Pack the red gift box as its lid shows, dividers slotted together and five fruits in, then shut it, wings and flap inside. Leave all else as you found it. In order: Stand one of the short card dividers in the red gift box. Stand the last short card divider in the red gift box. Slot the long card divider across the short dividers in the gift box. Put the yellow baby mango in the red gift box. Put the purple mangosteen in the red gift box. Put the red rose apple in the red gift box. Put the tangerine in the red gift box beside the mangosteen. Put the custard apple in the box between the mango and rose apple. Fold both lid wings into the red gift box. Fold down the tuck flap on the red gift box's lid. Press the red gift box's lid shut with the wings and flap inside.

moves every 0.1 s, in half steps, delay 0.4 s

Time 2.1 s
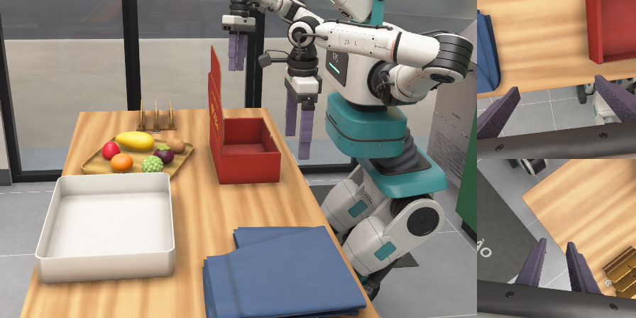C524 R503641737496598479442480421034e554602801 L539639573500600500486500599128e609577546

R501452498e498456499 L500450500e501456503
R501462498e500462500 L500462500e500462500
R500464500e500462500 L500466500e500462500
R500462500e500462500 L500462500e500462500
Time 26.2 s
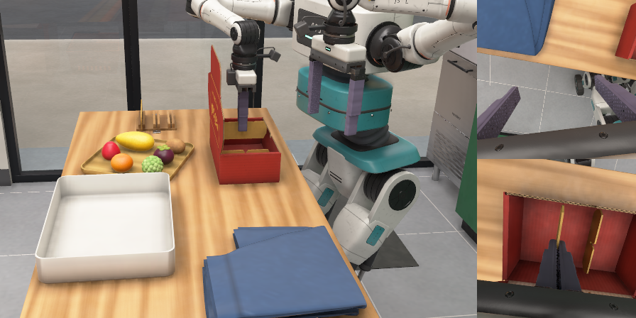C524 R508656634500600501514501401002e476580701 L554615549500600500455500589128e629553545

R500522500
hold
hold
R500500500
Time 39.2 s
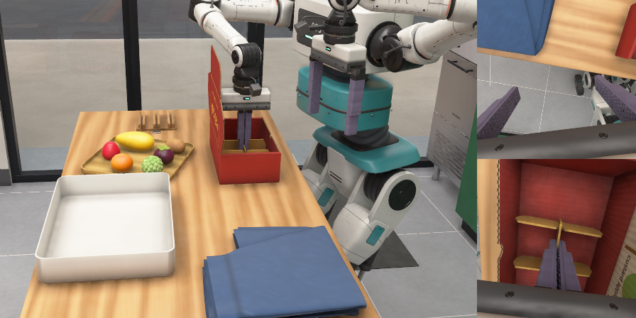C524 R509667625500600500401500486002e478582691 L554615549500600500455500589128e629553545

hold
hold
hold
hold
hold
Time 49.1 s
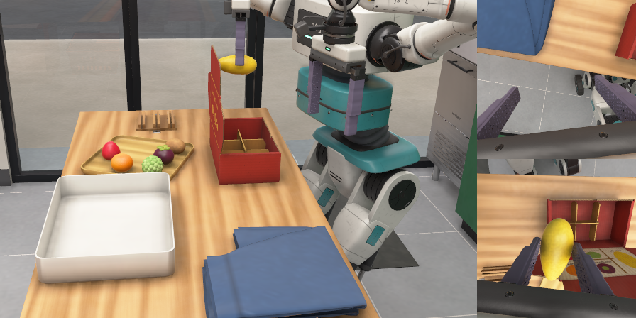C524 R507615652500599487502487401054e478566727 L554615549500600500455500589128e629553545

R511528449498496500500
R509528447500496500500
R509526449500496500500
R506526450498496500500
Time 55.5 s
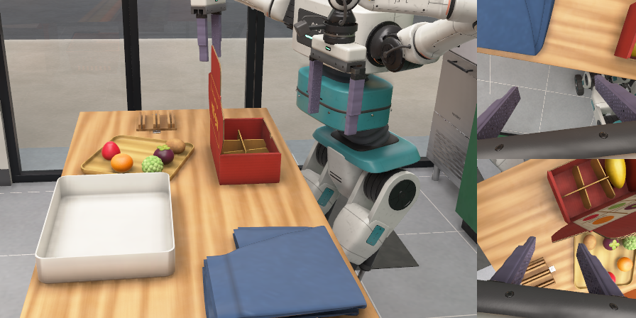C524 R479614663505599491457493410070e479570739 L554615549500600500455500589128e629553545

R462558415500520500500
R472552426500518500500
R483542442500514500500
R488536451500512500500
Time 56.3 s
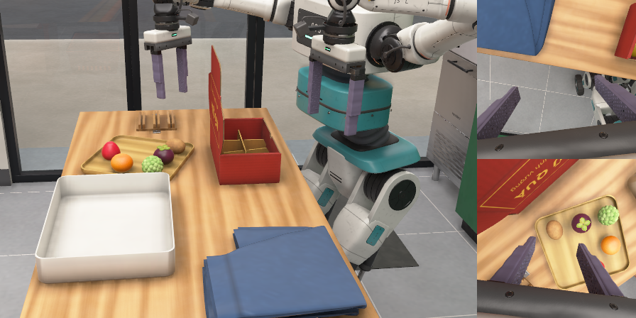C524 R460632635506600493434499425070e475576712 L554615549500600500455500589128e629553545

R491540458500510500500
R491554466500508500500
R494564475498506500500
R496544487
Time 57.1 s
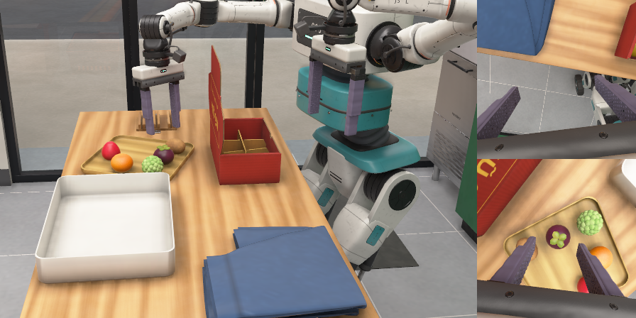C524 R456651618507600493424501435070e477585693 L554615549500600500455500589128e629553545

hold
R500498500
hold
R500498500
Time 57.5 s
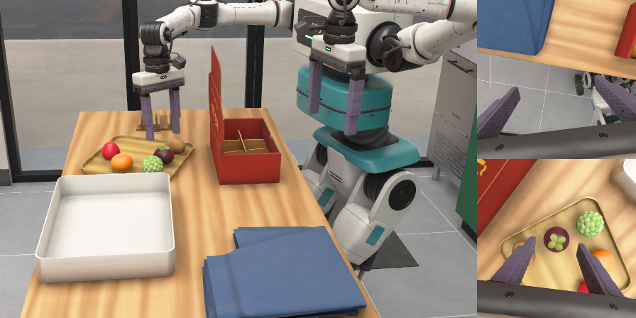C524 R456653618506600493424500435070e477586693 L554615549500600500455500589128e629553545

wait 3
R500522500
R500544500
R502552502
R502546500
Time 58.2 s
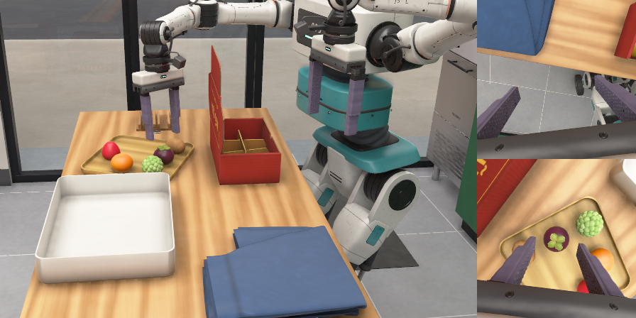C524 R456653618506600493424500435070e477586693 L554615549500600500455500589128e629553545

R500538500
R500530500
R500518500
hold
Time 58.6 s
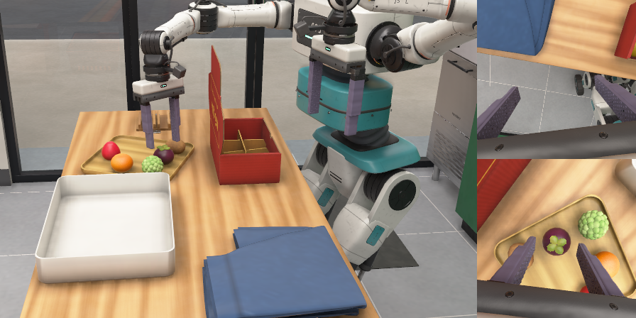C524 R456660618506600493424500435070e477590693 L554615549500600500455500589128e629553545

hold
R500498500500500500481
hold
hold
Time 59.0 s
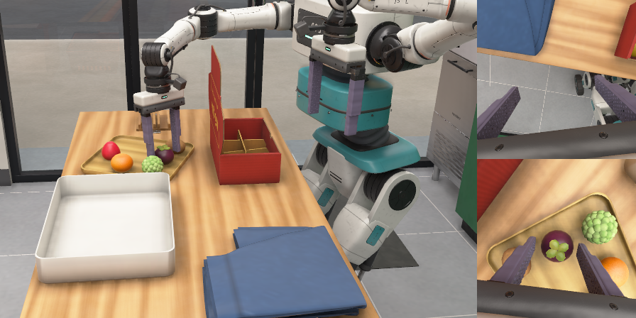C524 R456667618506600493424500435070e477593693 L554615549500600500455500589128e629553545

hold
hold
hold
hold
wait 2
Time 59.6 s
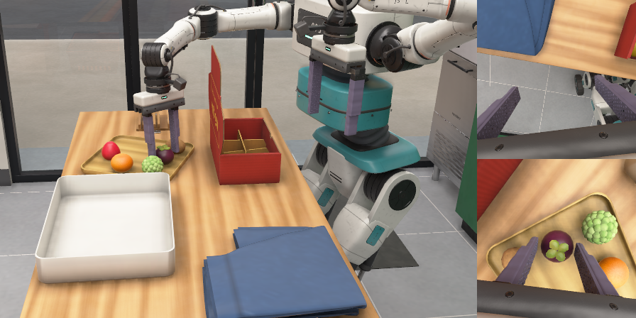C524 R456667618506600493424500435053e477593693 L554615549500600500455500589128e629553545

hold
R500502500
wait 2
R500470500
R500436500
R500408502
R503400507
R509402520500498502500e498442526
R516412539501498504500
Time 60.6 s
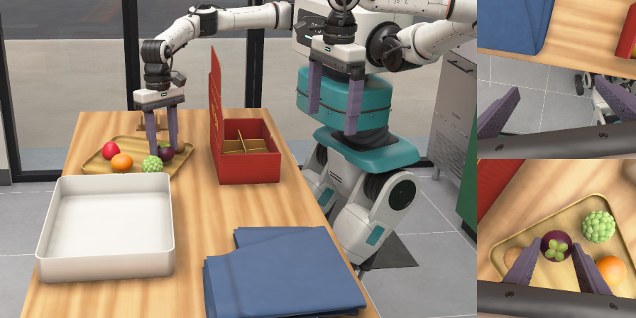C524 R456660618506600493424500435053e477590693 L554615549500600500455500589128e629553545

R525422559501498504500
R531430570501496504500
R528442565501496504500
R522454552502496502500
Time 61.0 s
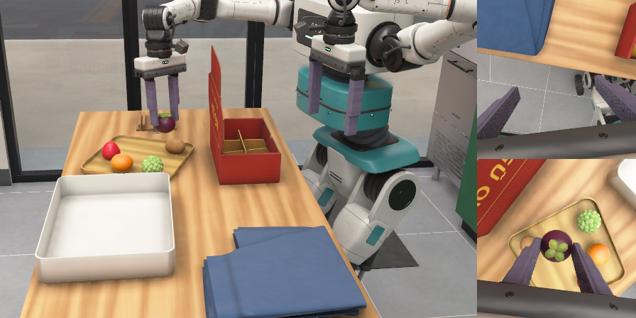C524 R457642621505600492425499434053e477581696 L554615549500600500455500589128e629553545

R521462546502498502500
R521462544502498502500
R521462544502498502500
R523466544502498502500
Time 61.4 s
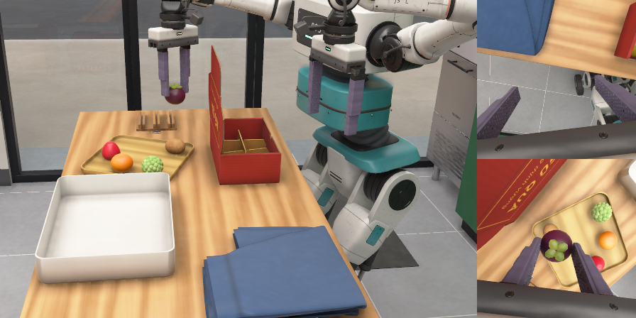C524 R463628635501600493426496432053e476573711 L554615549500600500455500589128e629553545

R523468542501498504500
R525466545501496504500
R534464552504496503500
R545466560503496505500
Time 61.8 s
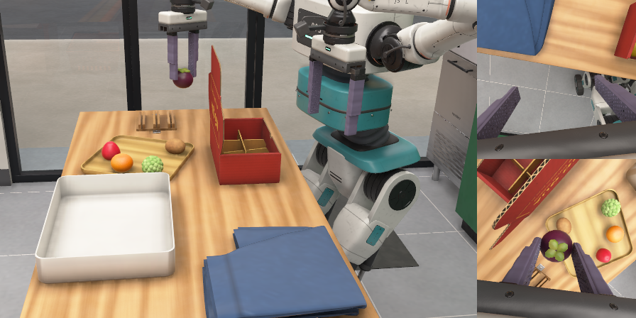C524 R467620644499600494428495431053e476569720 L554615549500600500455500589128e629553545

R555472560501496504500
R564484553501496504500e517486545
R573498535503496505500
R579510511503496505500
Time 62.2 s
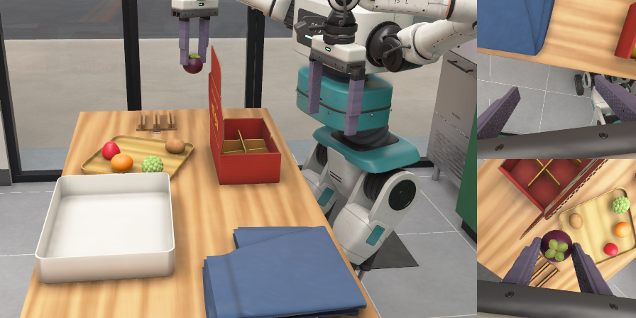C524 R474612655495600495430493429053e478566729 L554615549500600500455500589128e629553545

R573522486501498504500
R562530468501498504500
R545542447501496504500
R531550434501494504500
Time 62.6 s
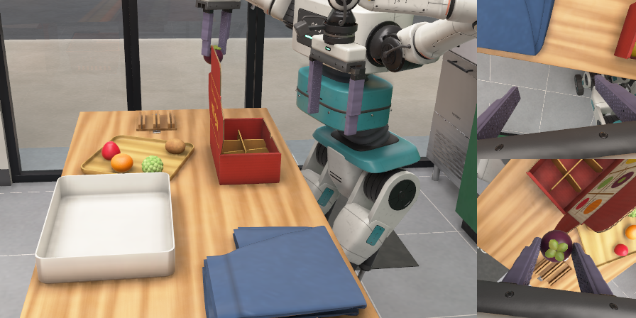C524 R489610665491599495432490427053e481563739 L554615549500600500455500589128e629553545

R516548438501496504500e494498426
R507542444501498504500
R503538448499498504500
R501542445499496504500
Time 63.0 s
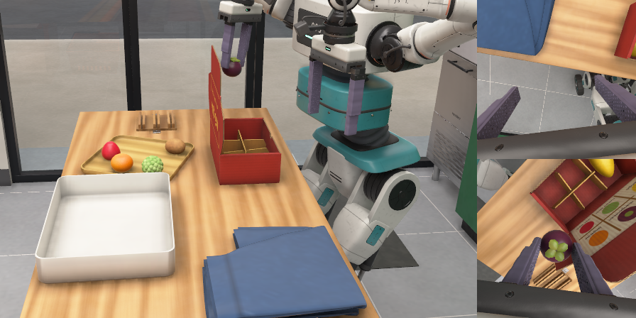C524 R501619654486599496435488425053e479561724 L554615549500600500455500589128e629553545

R499550435499496506500
R497560422499496506500
R494566424501496506500
R493566434501496506500
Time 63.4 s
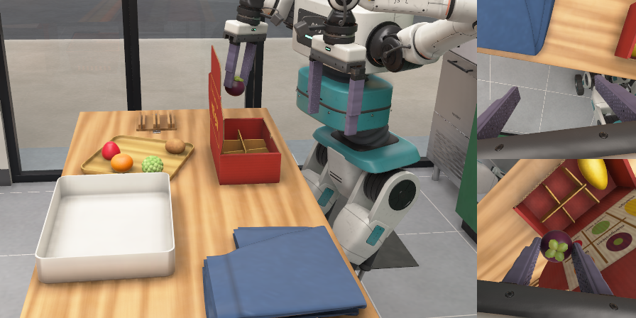C524 R502628642483598497437487423053e479562710 L554615549500600500455500589128e629553545

R487566457
R481562481
R485538495
hold
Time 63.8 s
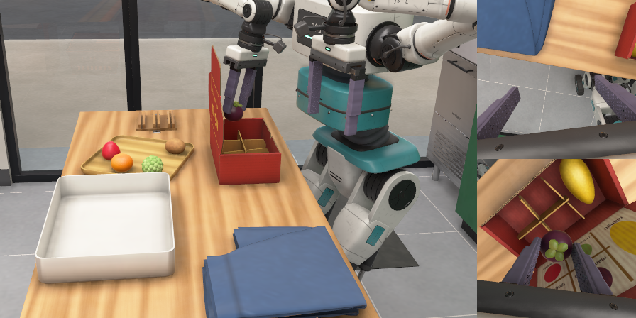C524 R502641628479598498439485422053e480567697 L554615549500600500455500589128e629553545

hold
hold
R501516494502486498500
R504532490504476499500
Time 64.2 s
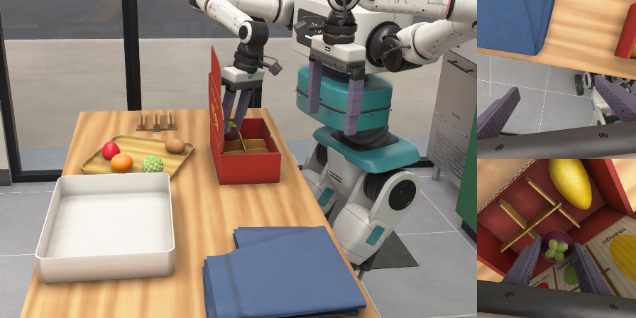C524 R499651624478598498440484422053e480573691 L554615549500600500455500589128e629553545

R504540490504480499500
R501540494502488498500
R500540498502494500500e502512490
R500538500
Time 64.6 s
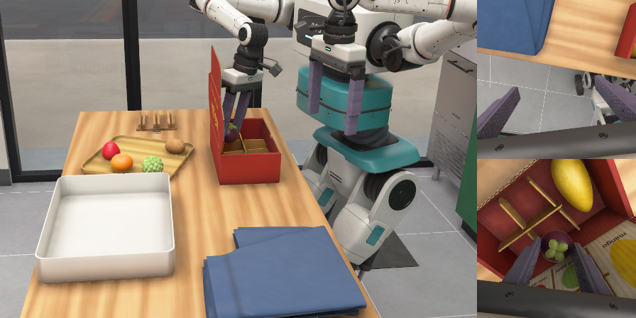C524 R499655623479598497447486416053e480575691 L554615549500600500455500589128e629553545

R500534500
R502528500
R500516500
hold
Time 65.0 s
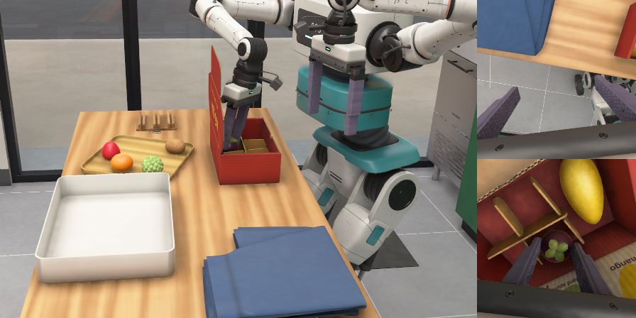C524 R499662622479598497453488413053e480578689 L554615549500600500455500589128e629553545

hold
hold
R500502500500500498506
hold
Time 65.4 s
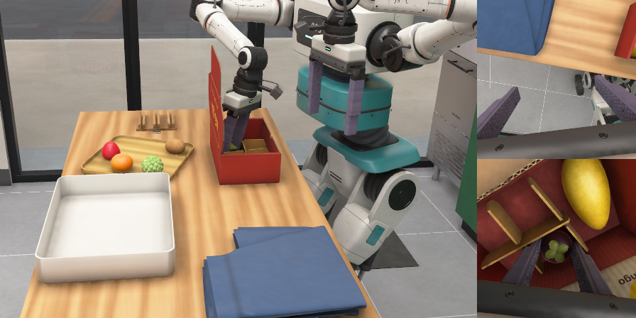C524 R499667622479598497452487413053e480581688 L554615549500600500455500589128e629553545

hold
hold
hold
hold
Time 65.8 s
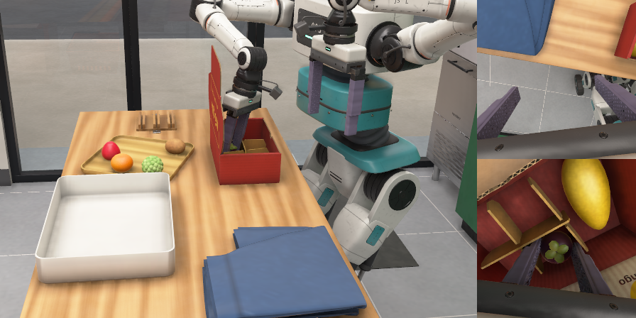C524 R499667622480598498452488413052e480581688 L554615549500600500455500589128e629553545

R500482500
R500454500
R506430501
R518414503
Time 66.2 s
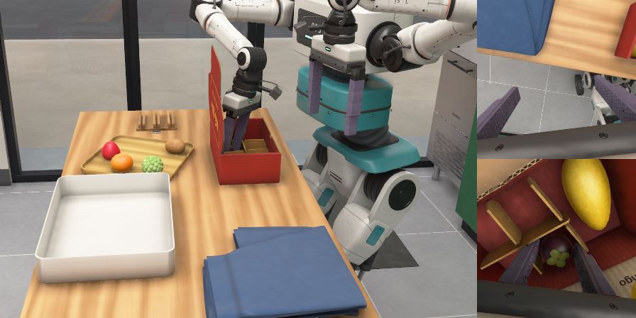C524 R499667622480598498452488413059e480581688 L554615549500600500455500589128e629553545

R524410514498504500500
R525416535496512499500
R519424558494522497503
R510430577493530495500
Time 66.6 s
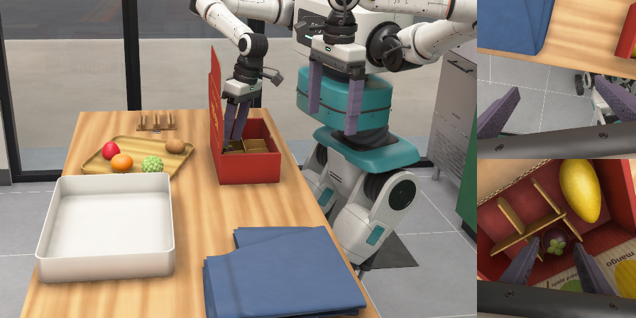C524 R501654622480598497452488413059e480574690 L554615549500600500455500589128e629553545

R503440580493532495505
R501454567494526497500
R499462555494522497500
R498462550495522495500
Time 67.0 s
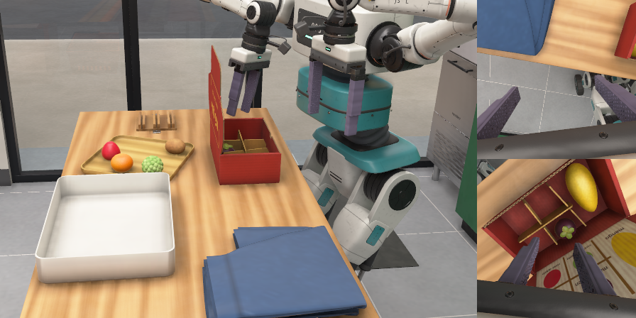C524 R505638631481598496442485420059e480567697 L554615549500600500455500589128e629553545

R492456558495524495500e509482570
R483448568493530495500e514484587
R471446566493534495500e515492594
R461454554492532497503
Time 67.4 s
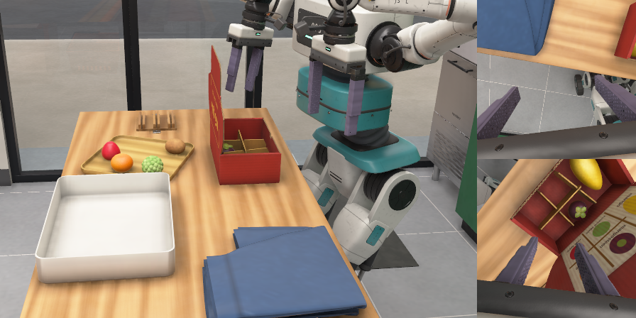C524 R505627647483598493426482435064e479561717 L554615549500600500455500589128e629553545

R445464539492530497500
R427472524493528495500
R412484508493530495500
R400498491492534497503
